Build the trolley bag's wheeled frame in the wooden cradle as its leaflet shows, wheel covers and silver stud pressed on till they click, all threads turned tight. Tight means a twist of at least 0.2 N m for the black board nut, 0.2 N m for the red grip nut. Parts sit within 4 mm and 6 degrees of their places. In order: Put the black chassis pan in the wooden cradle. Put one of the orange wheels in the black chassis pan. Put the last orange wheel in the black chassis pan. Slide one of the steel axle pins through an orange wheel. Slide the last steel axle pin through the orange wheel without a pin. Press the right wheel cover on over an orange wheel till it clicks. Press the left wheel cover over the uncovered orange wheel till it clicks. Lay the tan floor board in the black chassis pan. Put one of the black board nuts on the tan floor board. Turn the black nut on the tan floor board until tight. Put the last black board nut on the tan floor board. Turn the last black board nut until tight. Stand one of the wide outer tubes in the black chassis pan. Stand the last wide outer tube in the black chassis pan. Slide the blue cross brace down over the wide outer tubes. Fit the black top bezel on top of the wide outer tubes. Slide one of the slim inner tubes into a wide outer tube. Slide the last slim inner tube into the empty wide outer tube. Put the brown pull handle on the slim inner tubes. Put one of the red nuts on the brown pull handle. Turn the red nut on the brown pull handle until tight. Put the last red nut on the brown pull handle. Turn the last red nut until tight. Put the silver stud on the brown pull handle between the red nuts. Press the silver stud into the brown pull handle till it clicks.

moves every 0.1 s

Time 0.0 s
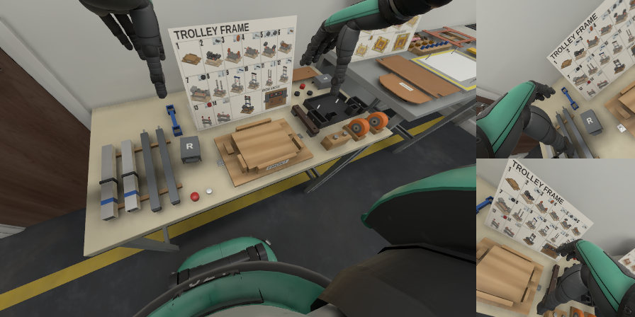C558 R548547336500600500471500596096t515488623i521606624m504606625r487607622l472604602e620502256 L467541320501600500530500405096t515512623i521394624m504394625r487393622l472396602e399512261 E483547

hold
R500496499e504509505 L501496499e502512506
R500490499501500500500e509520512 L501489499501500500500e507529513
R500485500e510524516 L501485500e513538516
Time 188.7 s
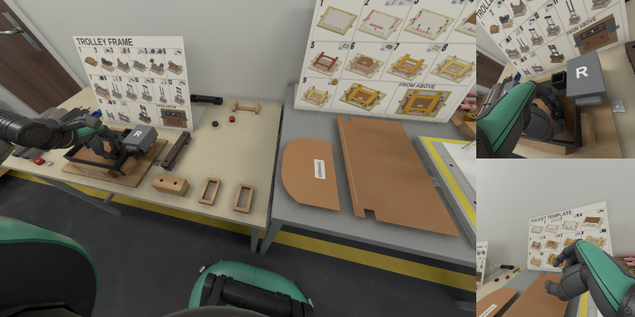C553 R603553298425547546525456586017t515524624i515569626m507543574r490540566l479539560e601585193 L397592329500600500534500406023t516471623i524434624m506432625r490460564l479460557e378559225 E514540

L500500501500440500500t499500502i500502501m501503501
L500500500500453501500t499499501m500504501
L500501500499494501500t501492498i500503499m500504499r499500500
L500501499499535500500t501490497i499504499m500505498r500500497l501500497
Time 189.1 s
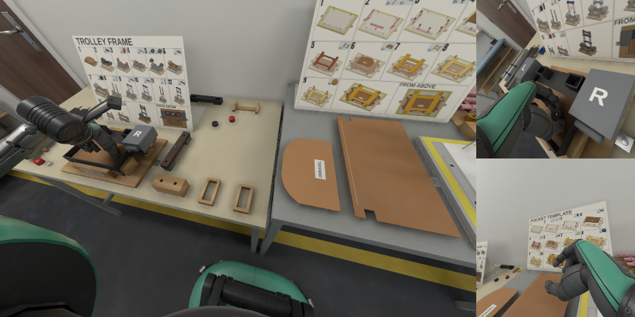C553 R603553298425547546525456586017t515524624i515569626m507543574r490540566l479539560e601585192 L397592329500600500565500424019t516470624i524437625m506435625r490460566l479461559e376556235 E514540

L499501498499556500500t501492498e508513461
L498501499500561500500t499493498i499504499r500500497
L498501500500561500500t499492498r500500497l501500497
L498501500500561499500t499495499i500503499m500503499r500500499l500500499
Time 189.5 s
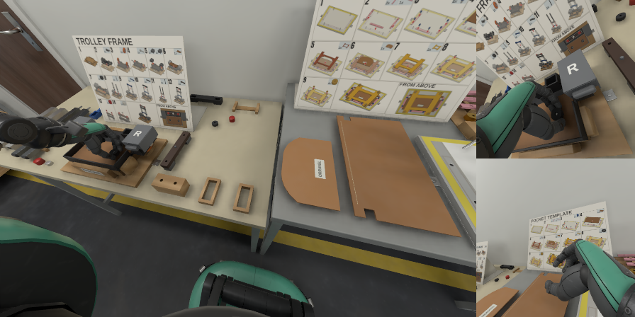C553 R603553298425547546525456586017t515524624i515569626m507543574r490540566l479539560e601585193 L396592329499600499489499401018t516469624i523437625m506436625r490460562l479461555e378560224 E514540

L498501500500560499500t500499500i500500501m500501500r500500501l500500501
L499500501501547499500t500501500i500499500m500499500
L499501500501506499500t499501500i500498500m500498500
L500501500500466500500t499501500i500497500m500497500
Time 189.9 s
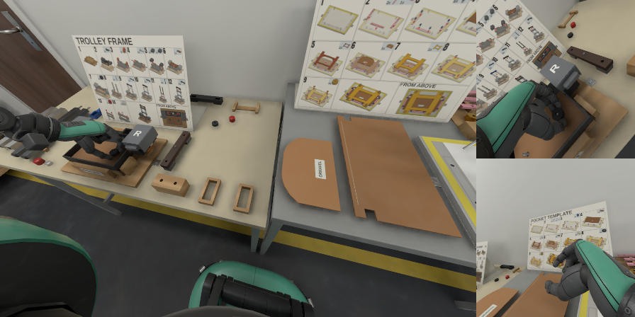C553 R603553298425547546525456586017t515524624i515569626m507543574r490540566l479539560e601585192 L396591329499600500454500411021t517471624i523435625m506434625r490460563l479461557e378558227 E514540

L501501499500446500500t499502500i500497500m500496500
L501501499500443500500t500503500i500496500m500496500e501498492
L501501500500442501500t500503500i500496500
L501501501500440501500t499498500i500502500m500503500r500499503l500500503
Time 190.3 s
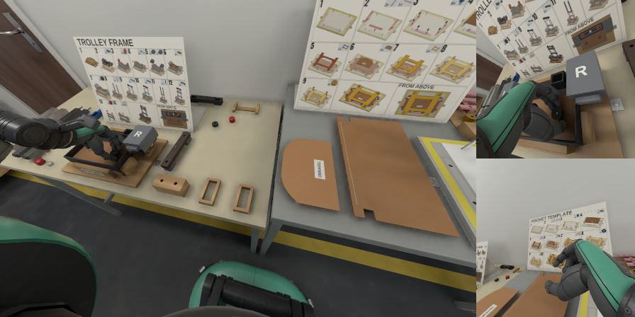C553 R603554298425547546525456586017t515524624i515569626m507543574r490540566l479539560e601585193 L397592329500600499531499405028t516474624i523431625m506430625r490460563l479461557e378559225 E514540

L501501501500440501500e491486539
L500501501500450501500m500504500
L500501500500490501500t501495499
L499501499499531500500t502485495i499506498m500506497r500500498l500499498e505510475
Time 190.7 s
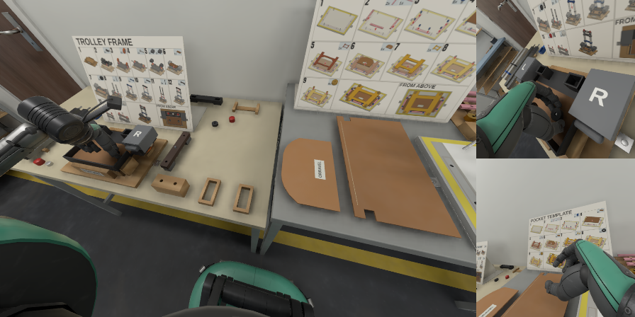C553 R603554298425547546525456586017t515524624i515569626m507543574r490540566l479539560e600585192 L397592329500600500566500425021t515470624i523435625m506434625r490459566l479461559e376555235 E514540

L499501498499555500500t503480493i499508497m499508496r500500497l501500497
L498501499500560500500t501482494i499508498l501500497
L499500500501560500500t500482494i499509498m500509497r499500497l501500498
L499500500500559500500t500486495i499507498m500507497r500500498
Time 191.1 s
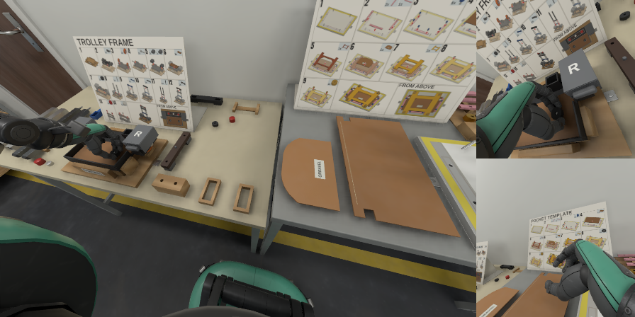C553 R603553298425547546525456586017t515524624i515569626m507543574r490540566l479539560e601585193 L396592329499600499492499400017t517468623i523436624m506435624r490460562l479461556e378559224 E514540

L499500501500559499500t500495498i500502499m500502499r500500501l500500501
L499500501500552499500t500501500i500499500m500499500
L500500501501515499500i500498500m500498500e498497506
L500500500500472500500t499501500i500498500m500497500
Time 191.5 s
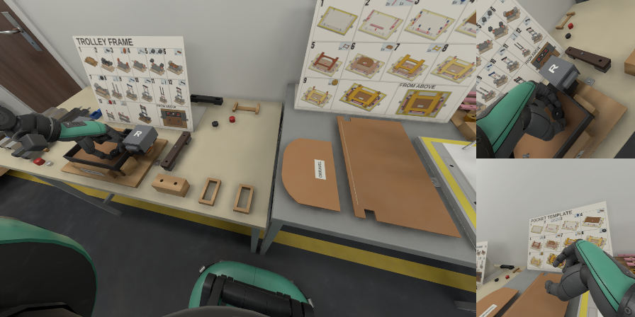C553 R603553298425547546525456586017t515524624i515569626m507543574r490540566l479539560e601585192 L396592329499600500451499413021t517470624i523434624m506434624r490460564l479461557e377557228 E514540

L501500499500447500500i500498500m500498500
L501500499501442500500
L501500500501441501500
L501500501500440501500t499501501i500498501m501500501r500500502l500500502e494492521
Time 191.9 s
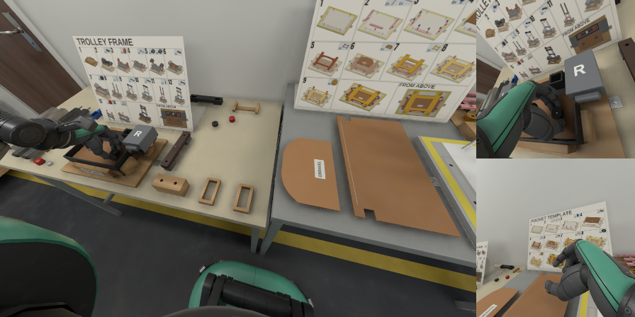C553 R603553298425547546525456586017t515524624i515569626m507543574r490540566l479539560e601585193 L396592329500600499527499404023t516470623i524433624m506432624r490460564l479461557e378558224 E514540

L501500502500439501500t499500501i500496501m501502501
L500500501501444501500i500497501m500503501l500500502
L499500500501481501500t500496499i500501500m500501500e497492516
L499501500500525501500t502483495i499509498m500507497r500500498l500500498
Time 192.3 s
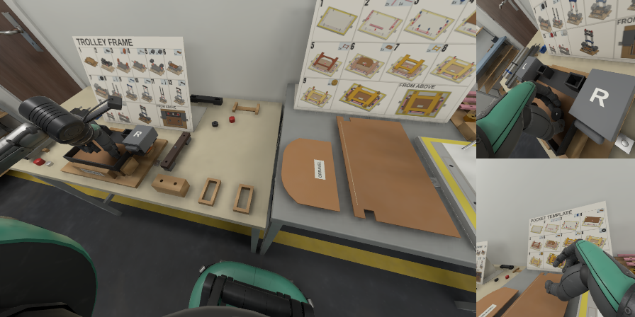C553 R603554298425547546525457587017t515524624i515569626m507543574r490540566l479539560e601585192 L397592329500600500568500427022t515470624i523432625m506434625r490460566l479461559e375553235 E514540

L499501499499552500500t503473490i499514497m500511495r500500497
L498501499500559500500i499511497m499511495l501500497
L498500500501559500500m499512495r500500497l501499497
L498500501501558500500t500481493i499507498m500510496l501500498
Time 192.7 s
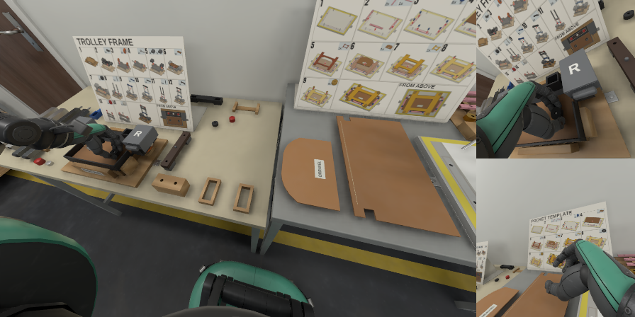C553 R603553298425547546525456586017t515524624i515569626m507543574r490540566l479539560e601585193 L397592329499600499495499400016t517467623i523436624m506435624r491460562l479460555e378558224 E514540

L498500501500558499500t500492498i500503500m500504499r499500500l500500501
L498500502500558499500t499500500i500499500m501499500r500500502e493490523
L499500502501542499500t499501500i500499500m500498500
L500500501501520499500t499501500i500498500m500498500l500500501
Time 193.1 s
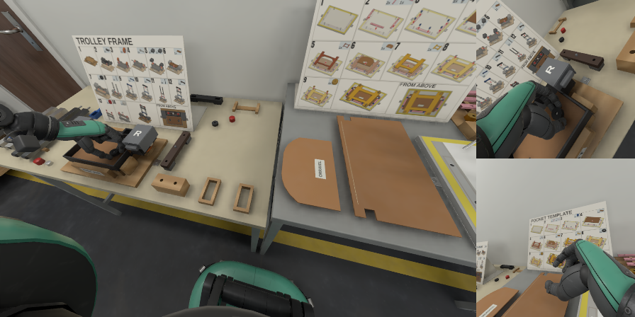C553 R603553298425547546525456586017t515524624i515569626m507543574r490540566l479539560e601585193 L396591329499600500435500424020t519469624i524434625m506434624r491460563l479461557e376555229 E514540

Lt498501499i500498500m500497500
Lm500499500
Lt498501500i500501500
Li500501500
L500500500500498500500t498500500
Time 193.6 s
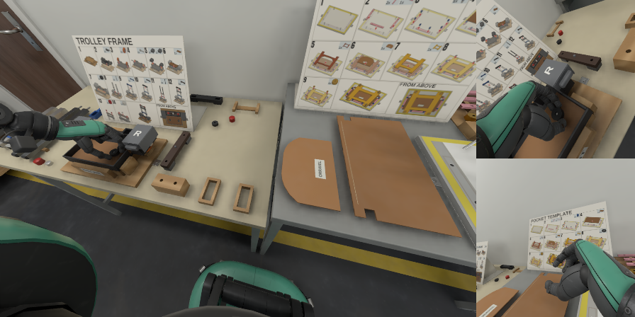C553 R603553298425547546525456586017t515524624i515569626m507543574r490540566l479539560e601585193 L396591329499600500434500425023t518471624i524434625m506432624r491460563l479461557e376555230 E514540

L500500500499481500500
L500501500499459500500
L501501500500446500500e507511479
L502500499501443501500
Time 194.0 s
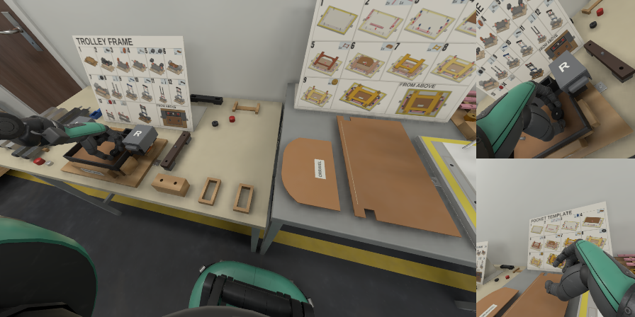C553 R603553298425547546525456586017t515524624i515569626m507543574r490540566l479539560e601585193 L396592329500600499484499401023t516471624i524434624m506432624r491460563l479461557e377557224 E514540

L501500500500442501500t500499500
L501501501500441501500t499502501i500498501m500499501r499500503l500500502
L501500501500440501500t499499501i500502501m500503501
L501500500500441501500
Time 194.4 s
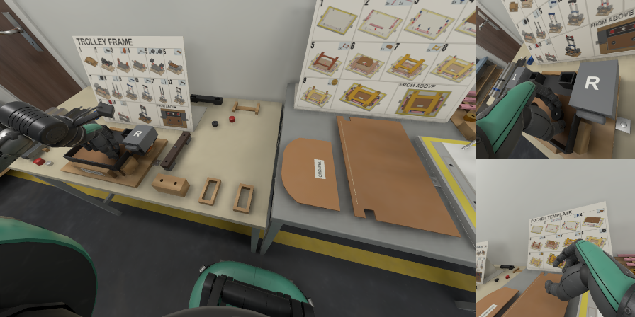C553 R603553298425547546525456586017t515524624i515569626m507543574r490540566l479539560e601585193 L397592329501600500561500421023t515471624i524434625m506433625r490460566l478461559e377557229 E514540

L499501500500472501500t500498500i500501500m500501500
L499501500499517501500t501488496i499505498m500505497r500500498l500500499
L499501498499549500500t501490497i499503499m500503498r500500497l501500497e507512463
L498501498500560500500t500490497i499503499m500503499
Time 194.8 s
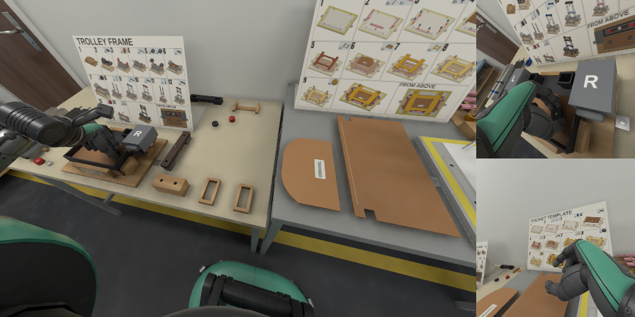C553 R603553298425547546525456586017t515524624i515569626m507543574r490540566l479539560e601585193 L397592329500600499540499408019t516468624i523435625m506434624r490460564l479461557e377558229 E514540

L498501499500560500500t500487496i499506498m500506498r500500497l501499497
L498501500500559500500t499486496i499507498m500507498l500500498
L499501501500559500500t499493498i500503499m500503499r500500499l500500499
L499500501501560499500t500501500i500499500m500499500r500500502l500500501
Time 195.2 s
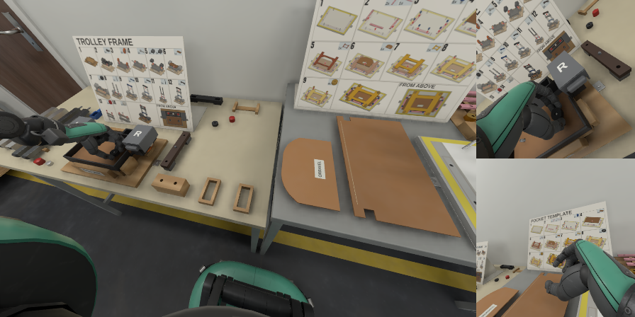C553 R603553298425547546525456586017t515524624i515569626m507543574r490540566l479539560e601585193 L396592329499600499461498408018t517469624i523436624m506435624r490460562l479460555e378558225 E514540

L499500501501532499500t500501500i500498501m500498500r500500502
L500500500501488499500t499501500i500497501m500497500l500500501
L501501499500455500500t499502500i500497500m500497500
L501501499500444500500
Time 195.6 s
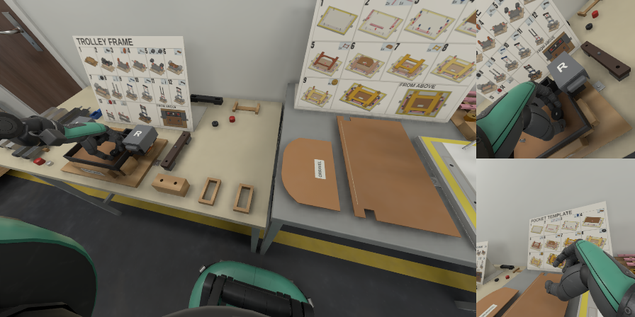C553 R603553298425547546525456586017t515524624i515569626m507543574r490540566l479539560e601585193 L396592329500600499480499402024t516471624i523433625m506431624r490460563l478460556e378558225 E514540

L500501500500442501500i500497500m500500501
L500501501500441501500m500501500e495493514
L501501501500440501500t499498501i500502501m500504501r500500503l501501503
L501501501500439501500
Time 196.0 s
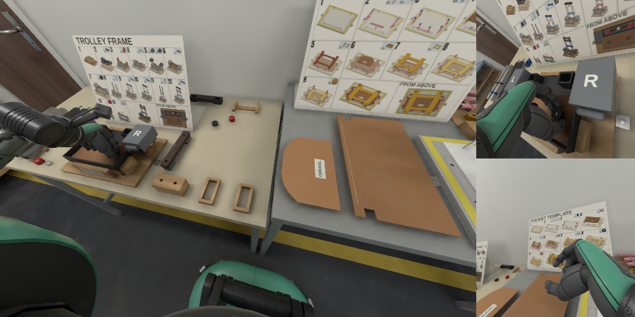C553 R603553298425547546525456586017t515524624i515569626m507543574r490540566l479539560e601585193 L397591329501600500557500418023t515471624i523433625m506433625r490460565l479461558e376556228 E514540

L500500500500464501500i500503500m500503500
L499501500499508501500t501494498m500503499e501501495
L499502499499544500500t501490497i500503499m500504498r500500497l501500497
L498501498500558500500t500496499i500499500m500501499e508511462
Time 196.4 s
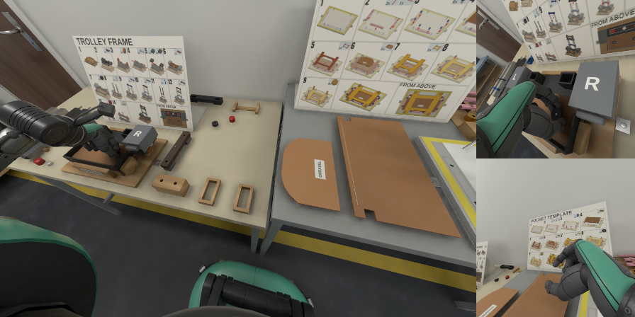C553 R603553298425547546525456586017t515524624i515569626m507543574r490540566l479539560e601585193 L397592329500600499544499410018t517469624i523435625m506435625r490460565l479461558e376557230 E514540

L498501499500560500500t498494498i500501500m500503499r500500497
L498501500500560500500t498491497i499504499m500505498r500500497l500500497
L498501501500559500500t499495498i500502499m500503499r500500499l500500499
L498501501501559499500t500499500i500499500m500499500r500500501l500500501
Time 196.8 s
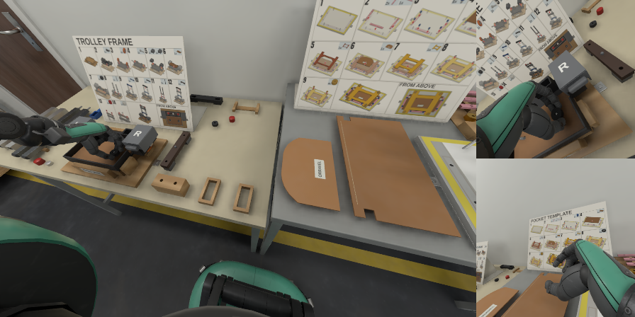C553 R603553298425547546525456586017t515524624i515569626m507543574r490540566l479539560e601585193 L396592329499600499465498406018t517469624i523436624m506435625r490460562l479461555e377557224 E514540

L499500501501540499500t500501500i500498500m500498500
L500500500501497499500t499501500i500497500m500497500
L500501500500460500500t498502500i500497500m500497500
L501501499500445500500t499502500i500497500m500497500e507512485
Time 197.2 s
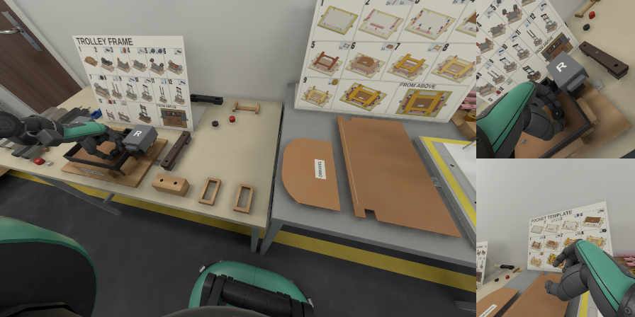C553 R603553298425547546525456586017t515524624i515569626m507543574r490540566l479539560e601585193 L396592329499600499476499403024t516471624i523432624m506432625r490460563l479461557e377557225 E514540

L501501500500443501500t500503500
L501501501501441501500m500500501
L501500501501440501500t499499501i501501501m500503501r500500503l500500503
L501500501500440501500m500504501e490484541
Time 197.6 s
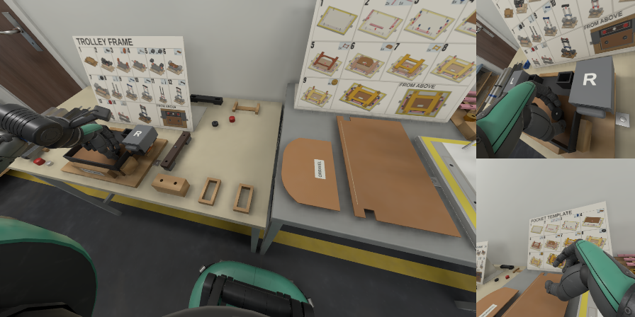C553 R603553298425547546525456586017t515524624i515569626m507543574r490540566l479539560e601585193 L397592329500600500554500416025t516472624i524431625m506432625r490460565l479461558e378559228 E514540

L500501500500457501500i500503500m500505500
L500501500499499501500i500504500m500501500
L500501499499538500500t501489497i499504499m500505498r500499499l500500499
L499501499499557500500t502481494i499507498m500508496r500500497l501500497e508512462
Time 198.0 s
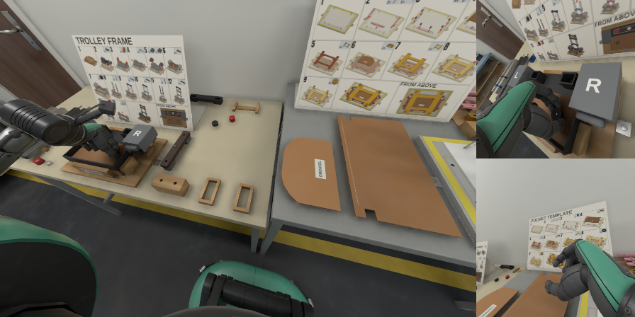C553 R603553298425547546525456586017t515524624i515569626m507543574r490540566l479539560e601585193 L397591329500600499547499412018t517468624i523436625m506435625r490460566l479461559e377558231 E514540

L498501499500561500500t500491497i499501499m500504498
L499501500500561500500t498491497i500503499m500506498r500500497l501499497
L499501500501561499500t499495499i500502500m500504499r500500499l500500499
L499500501501561499500t499499500i500501500m500501500r500500501l500500501
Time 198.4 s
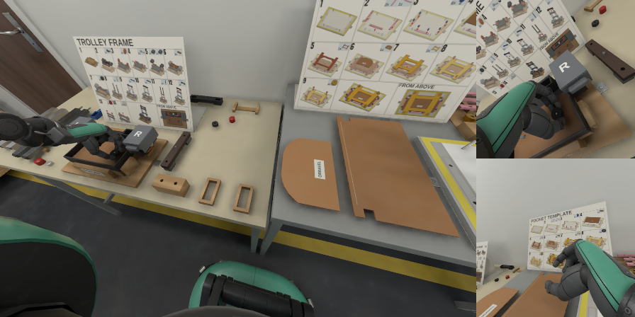C553 R603554298425547546525456586017t515524624i515569626m507543574r490540566l479539560e601585193 L396592329499600499467499406018t518468624i523436625m506435625r490460563l479461556e378559225 E514540

L499500501501552499500t500501500i500499500m500499500r500500502
L500500501501531499500t499501500i500498500m500498500
Lt498501500i500497500m500497500l500500501
Lt498502500i500497500m500497500
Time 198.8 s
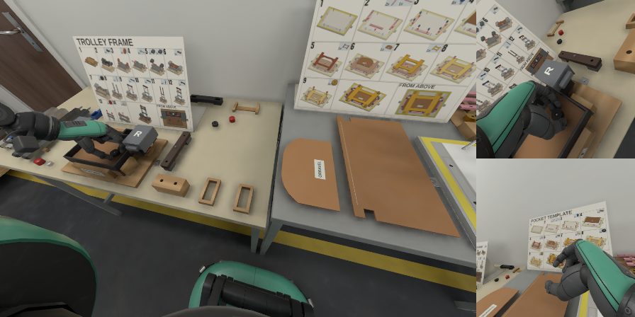C553 R603554298425547546525456586017t515524624i515569626m507543574r490540566l479539560e601585193 L397592329499600500435500424022t519470624i523433625m506432625r490460564l479461558e377558230 E514540

Lt497502500i500499500
L499500500500499500500t497502500
L499501500500482500500i500501500
L499501500500460500500
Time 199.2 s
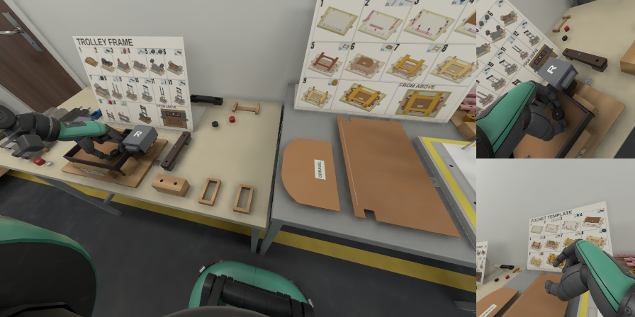C553 R603554298425547546525456586017t515524624i515569626m507543574r490540566l479539560e601585193 L396592329499600500447499415025t516472624i523433625m506431625r490460565l479461558e377558229 E514540

L500501499500446500500e504502478
L502501499500443500500
L502501500500442501500
L501501501500441501500t500501500i500498501r500500502l500500502
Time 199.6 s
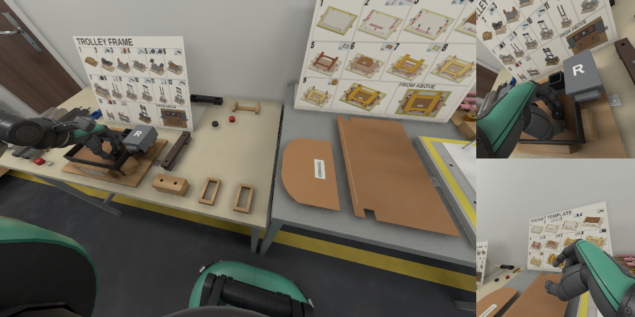C553 R603553298425547546525456586017t515524624i515569626m507543574r490540566l479539560e601585193 L396592329500600499523499403025t515472624i523433625m506431625r490460565l479461558e378559224 E514540

L501501501501440501500t500498500i500502501m501504501
L501501501501441501500e490480543
L500501500500472501500i500503500m500504500
L499501500499517501500t501493498i500503499m499502499r500500499l500500499
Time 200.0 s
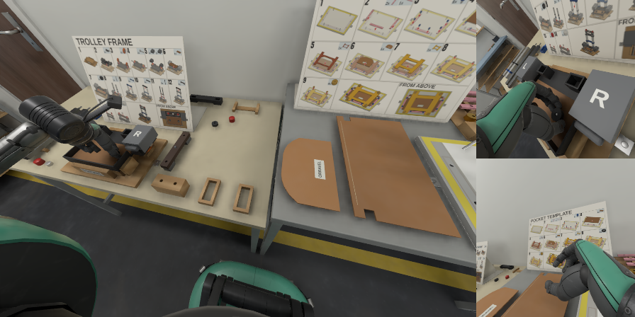C553 R603554298425547546525456586017t515524624i515569626m507543574r490540566l479539560e601585192 L397592329500600500570500429021t515471624i524436625m506435625r490460566l478461560e375554235 E514540

L499501498499549500500t502485496i499505498m499504498r500500497l501500497
L499501498500559500500t501485496m500504498r500500498l501500498
L498501499500560500500t499495499i500502500m500502500r499500500l501500500e504502477
L498501501500558500500t498503500i500501500m501500500r500500502l500500502
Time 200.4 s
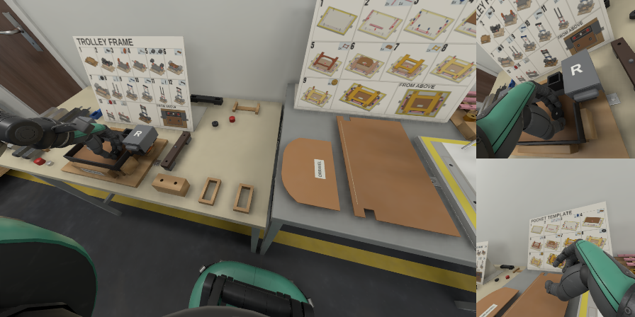C553 R603553298425547546525456586017t515524624i515569626m507543574r490540566l479539560e601585193 L396592329499600499499499400019t517469624i524435625m506435625r490460565l479461558e378558224 E514540

L499500501501544499500t498504500i500499500m500499500
L499500501501523499500t498504500i500498500m500497500
L500500500t499503500i500497500m500497500
Lt500503500i500497500m500497500
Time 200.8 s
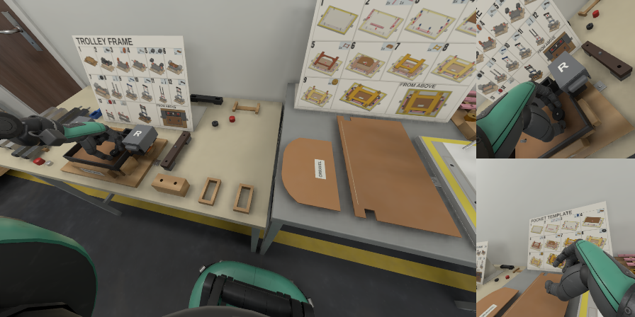C553 R603553298425547546525456586017t515524624i515569626m507543574r490540566l479539560e601585193 L396592329499600500470500405026t515473624i523433625m506432625r490460566l479461560e378558224 E514540

hold
hold
L500500500500496500500
L500501499500478500500
L500501499500458500500
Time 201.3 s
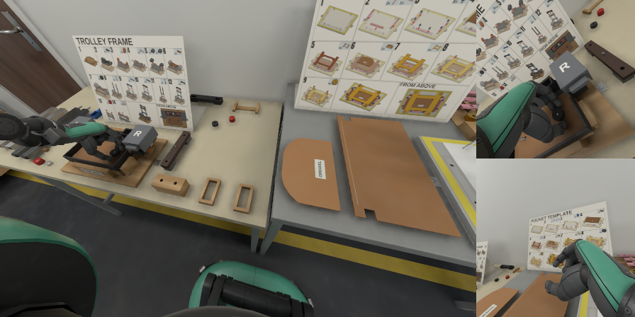C553 R603553298425547546525456586017t515524624i515569626m507543574r490540566l479539560e601585193 L396592329499600500481500402028t516475624i523432625m506431625r490460566l479461560e378558223 E514540

L500501499500445500500
L501501500500441500500e495494520
L501501501500440501500
L500500501499442501500t500500501i500499501m500500501e490478548
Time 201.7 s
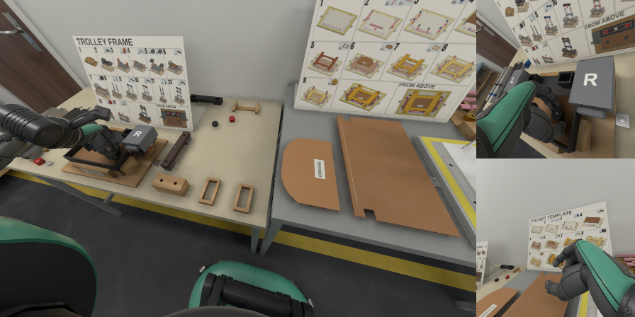C553 R603553298425547546525456586017t515524624i515569626m507543574r490540566l479539560e601585193 L397592329501600500555500416028t516475624i523432625m506431625r490460566l479461560e376556230 E514540

L499500500500460501500
L498500500500481501500
hold
hold
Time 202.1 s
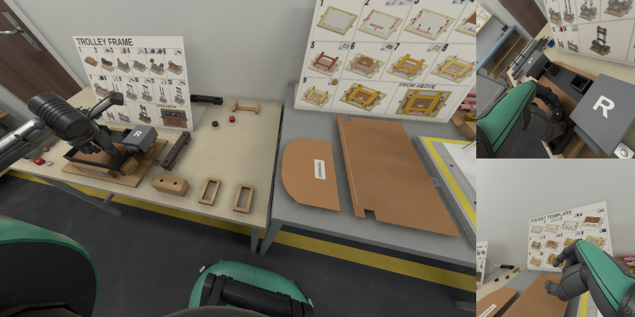C553 R603553298425547546525456586017t515524624i515569626m507543574r490540566l479539560e601585193 L396592329500600501581500442030t516476625i523431626m506431626r490460566l479461560e375552239 E514540

L500501500t500499499
Lt499493500i500506500m500505500
Lt499494500
Li500506500m500506500
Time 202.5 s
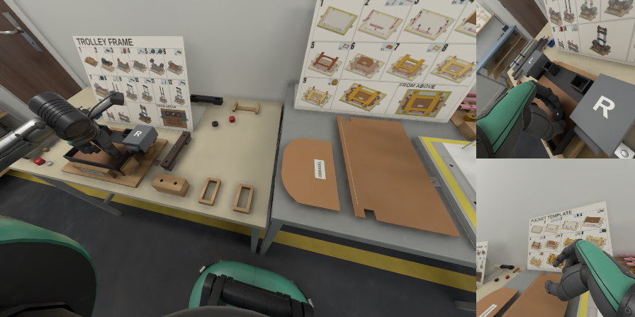C553 R603553298425547546525456586017t515524624i515569626m507543574r490540566l479539560e601585193 L397591329500600501581501442022t515472625i524435626m506435626r490460566l479461560e375552239 E514540

Lt500500499i500506500m500506500
Lt501487496i499507497m500505497r500500499l500500499
Lt503474490i498513495m500510494r500500497l500500497
Lt504467486i498515493m500512493
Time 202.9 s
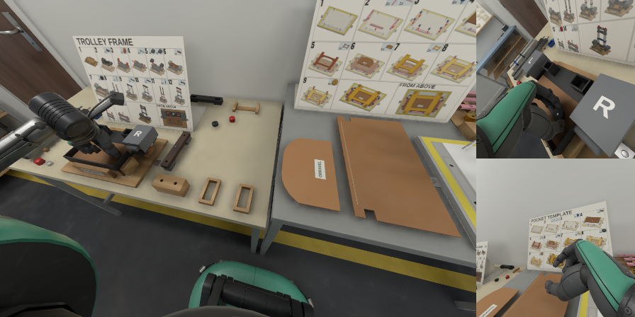C553 R603553298425547546525456586017t515524624i515569626m507543574r490540566l479539560e601585193 L397592329500600500581501441017t515470624i524437625m506438624r490460565l479461558e375552239 E514540

Lt505466485i498517494m499513494r500500497l501499497
L500500500499503500500t505468486r500500497
L500500500499509500500t504474491i497514496m499510496l501499498
L500501500499513500500t503476491i497513495m500509496r500500497l500500498
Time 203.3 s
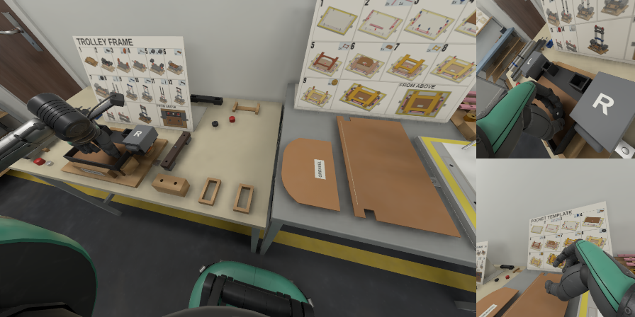C553 R603553298425547546525456586017t515524624i515569626m507543574r490540566l479539560e601585193 L396592329499600500578500437016t515469624i524437625m505439624r491460561l479460555e375552238 E514540

L500501500500515500500l500500498
L500501500500515500500t503475490i498515495r500500497l500500498
L501501500500515500500t503473489m500510495l500499498
L501501500500515500500r499499498
